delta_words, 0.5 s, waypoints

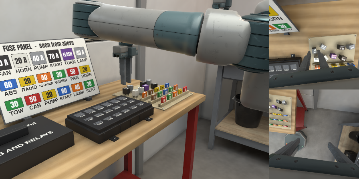R 451 57 1205, 0 100 0, 65 0 76, 128. L -38 273 976, 0 100 0, 58 0 82, 30. Base. Camera 1212, 0 31 95, 100 -1 0

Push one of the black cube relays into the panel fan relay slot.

R right 0 tipaway 0 L down 41 near 1 B500500500
